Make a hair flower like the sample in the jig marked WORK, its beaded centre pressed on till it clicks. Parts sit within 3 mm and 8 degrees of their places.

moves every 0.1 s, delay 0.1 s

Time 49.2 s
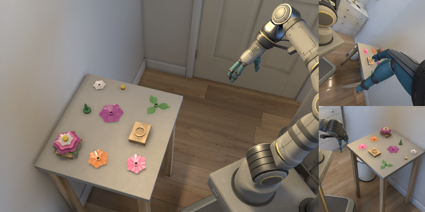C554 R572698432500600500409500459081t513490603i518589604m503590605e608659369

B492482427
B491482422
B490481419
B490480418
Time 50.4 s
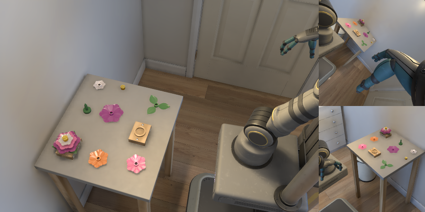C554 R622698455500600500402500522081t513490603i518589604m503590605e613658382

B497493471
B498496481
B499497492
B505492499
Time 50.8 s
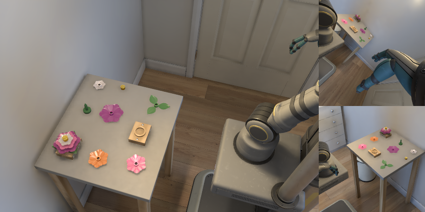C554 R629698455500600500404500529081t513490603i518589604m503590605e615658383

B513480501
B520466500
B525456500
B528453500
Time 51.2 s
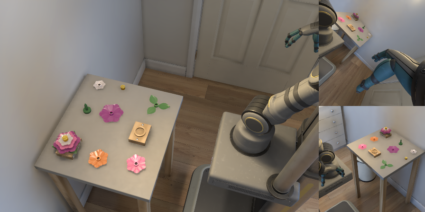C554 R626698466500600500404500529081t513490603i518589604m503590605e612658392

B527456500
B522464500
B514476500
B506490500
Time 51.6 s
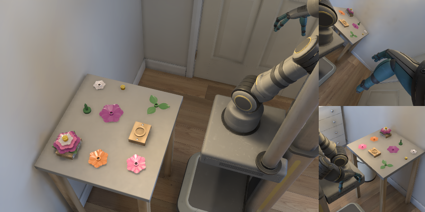C554 R621698486500600500404500529081t513490603i518589604m503590605e607658413

hold
hold
hold
hold
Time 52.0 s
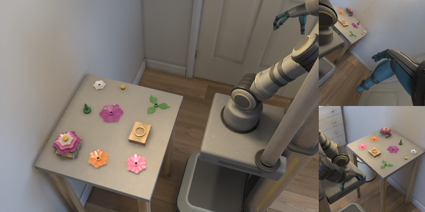C554 R621698486500600500404500529081t513490603i518589604m503590605e607659415

R489503499500498500500t500503501i500497501m500497500
R478507497500496500500t500509501i500491501m500491500
R461512494500495500500t500512501i500489501m500488500
R448516493500494500500t500512500i500488500m500488500
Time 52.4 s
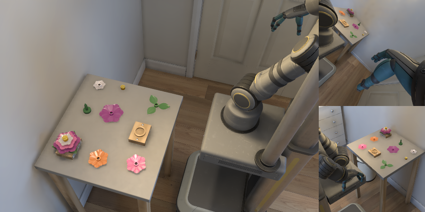C554 R617699486500600500404500527076t513495605i518583606m503584605e606658414

R438519491500494500500t500511500i500490500m500488500
R434520490500494500500t500511500i500489500m500488500
R432521489500494500500t500513500i500489500m500488500
R432522489500494500500t500512500i500489500m500488500
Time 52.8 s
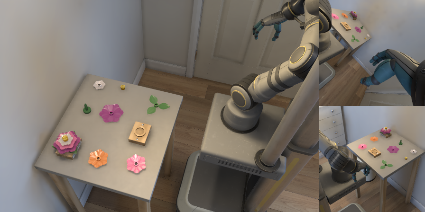C554 R597705483500600500402500520048t513509605i518569606m503569605e602659407

R431522489500494500500t500504500i500498500m500498500
R431522489500495501500t501519496i500488497m500493498
R431522489500494501500t500502500i500496500m500497500e496501495
R431522489500494501500t500505499i500495499m500497499e496498501
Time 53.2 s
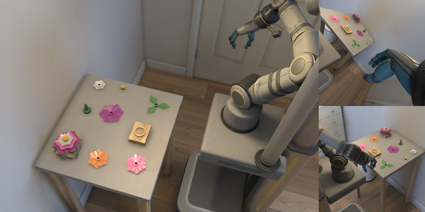C554 R575713479501600500401501514024t513523604i518558604m503561605e602661401

R431522489500494501500t502517494i499487497m500492498
R431522490500494501500t500497501i500501501m500500501
R431522490500494501500i500504501m500501501
R431522489500494501500
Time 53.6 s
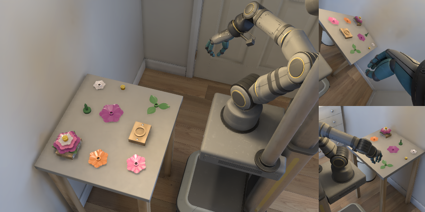C554 R552720475501600500400501507013t514529603i517553604m503556604e601660402

R430522489500495501500
R431522489500495501500
R431522489500494501500
R430522490500494501500
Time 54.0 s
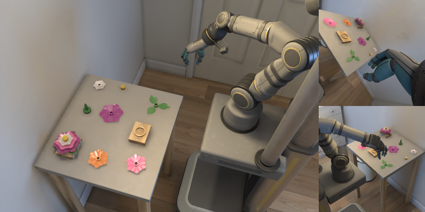C554 R530728472501600500400501501026t513520605i517558605m503559605e598656412

R430521490500494501500
R430521489500494501500
R430521489500494501500
R430522489500494501500
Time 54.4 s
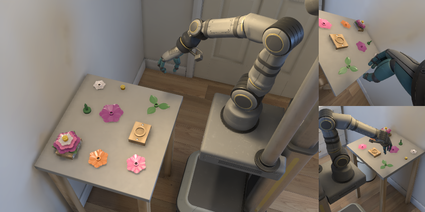C554 R508735468501600500400501494026t513520605i517559605m503559605e586651425

R430522489500494501500
R430522489500494501500
R430522489500494501500
R430522489500494501500e445519522
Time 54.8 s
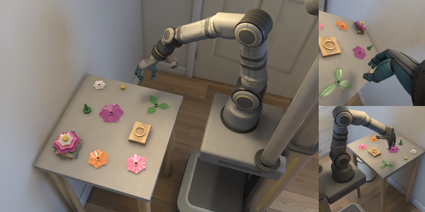C554 R485742464501600500401501487026t513520605i517559605m503559605e567652434

R430522489500494501500
R430521490500494502500
R430521489500494502500
R430521489500494501500
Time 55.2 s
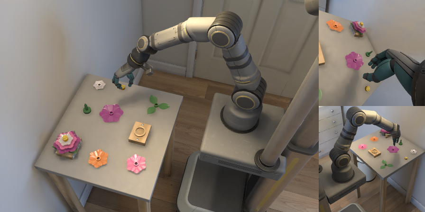C554 R462750461501600500402501480026t513520605i517559605m503559605e549659440

R430522489500495501500
R431522490500495501500
R433521490501495501500
R437521490501495501500
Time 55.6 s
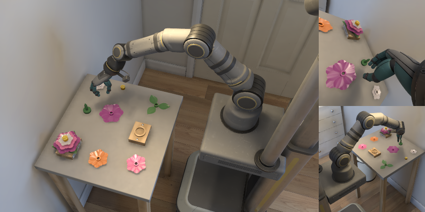C554 R440757457501600499403501474026t513520605i517559605m503559605e531673443

R450520491501496501500
R465518494
R481512497
hold
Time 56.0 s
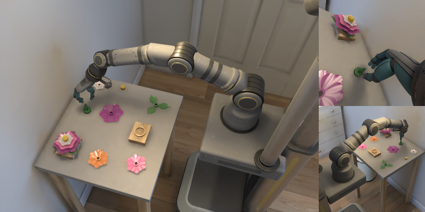C554 R424763454501600500405501470026t513520605i517559605m503559605e519691442

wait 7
R500499501
hold
hold
R500499501
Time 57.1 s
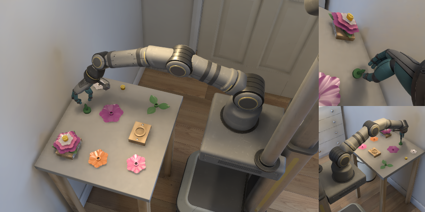C554 R423764454500600500405500470026t513520605i517559605m503559605e518694442

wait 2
R499506499t500503500i500498500m500497500
R498513497t500505499i500499500m500499500
R498520497t500509498i500496499m500498499
R499523498t500501500i501500500m499500500
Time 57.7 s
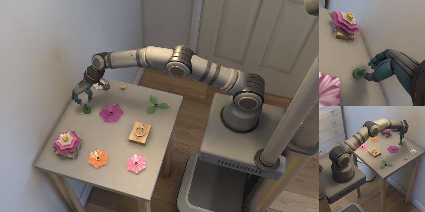C554 R422766454500600500405500470023t513522605i517557605m503557605e518696442

R500521500t500503500i500498500m500499500
R501516500t501505499i500496500m500498500
R500509501t500498500i500499500m500499500
Rm500499500
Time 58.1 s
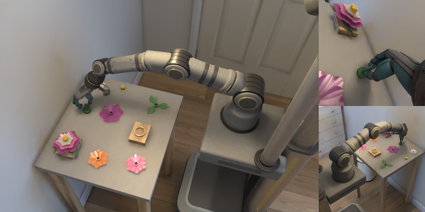C554 R422773453500600500405500470016t513527604i518555605m503556605e517699443

hold
hold
R501499500
hold
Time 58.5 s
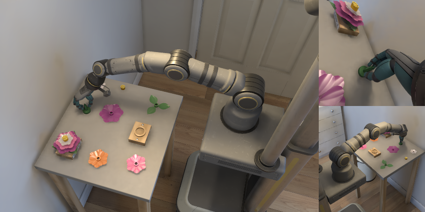C554 R422774454500600500405500470019t513524604i518555605m503555605e516700443

hold
hold
Rt500504500i500496500m500496500
hold
Rm500496500
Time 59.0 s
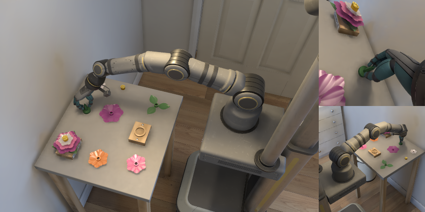C554 R422774453500600500405500470016t513525604i518554605m503554605e516700443

Rt500503500i500496500m500496500
Rt500503500i500496500m500496500
Rt500503500i500496500m500496500
Rt500503500i500496500m500495500
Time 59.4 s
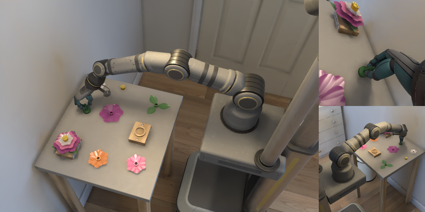C554 R422774453500600500405500470008t513529604i518549605m503549605e516700443

Rt500499500i500501500m500495500
Ri500501500m500495500
Rt500503499i500497499m500501500
Rt500506499i499495499m500501499
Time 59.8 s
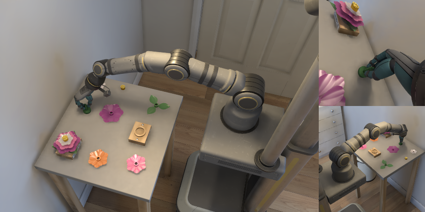C554 R422774453500600500405500470006t513528604i518549605m503544605e516700443

Rt500505499
R501496500500499500500
R502489499500498500500
R509483495500497499500
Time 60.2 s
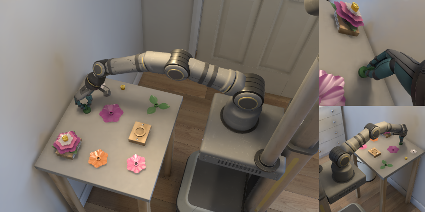C554 R422773453500600500405500470005t512529604i517548606m503546605e516700443

R521481489501494498500
R535483481502492498500e518453491
R547487474502490497500
R554490470502490497500
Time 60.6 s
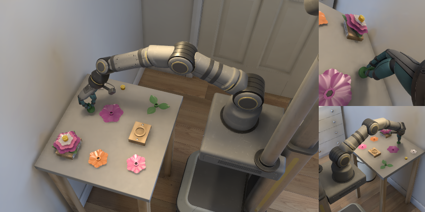C554 R429768449502600502407502463004t512530604i517547605m503546605e520690442

R557492469502490496500t501504499m500498500
R557493469502490496500t501505499i500496499
R557493469502490496500
R557493469501490496500
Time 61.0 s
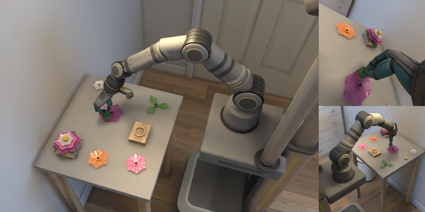C554 R448765439505600504412506453004t512530604i517547606m503545605e529674439

R557494469501490496500t501506498i500495498
R556496470502490496500
R553497471502490496500
R546498474502491496500
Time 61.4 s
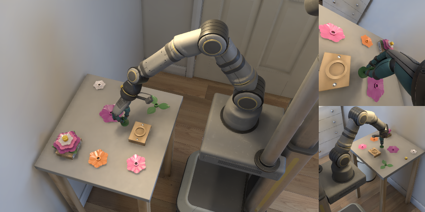C554 R467764429508599507418511444003t512530604i518547605m503545605e540664437

R536499480501493497500
R524500487500495498500
R513500494
R505500498500499499500t502504499i499496499
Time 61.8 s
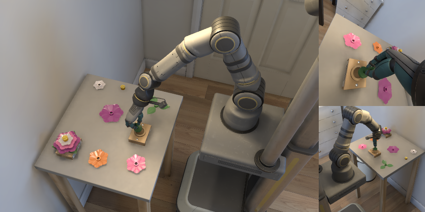C554 R479763422510599510423514438003t512530604i518547605m503545605e548659434

Ri499497499
hold
Rt501504499
hold
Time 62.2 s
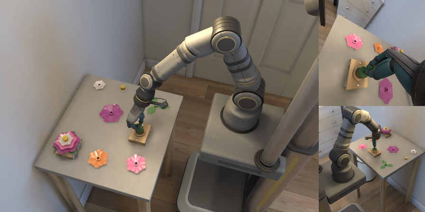C554 R479763422510599510423514437003t513530604i517547606m503545605e548658434

hold
R501502501498507502500
R502505502497513504500
R503507503497513504500
